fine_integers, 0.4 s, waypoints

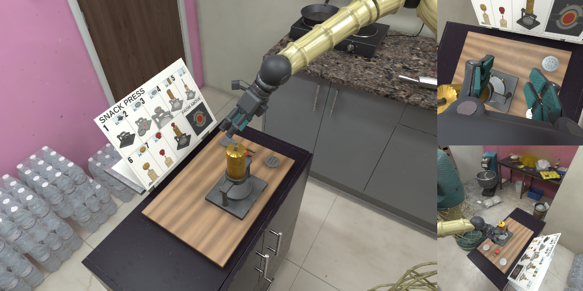R 768 -354 231, 51 18 -84, -31 -88 -37, 67. Camera 612 356 901, 20 -66 -72, -97 -23 -5
76802,-35421,23090,-27067,5745,-6908,6674

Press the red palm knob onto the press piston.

73546,-39539,15035,-27323,-1506,-11128,6676
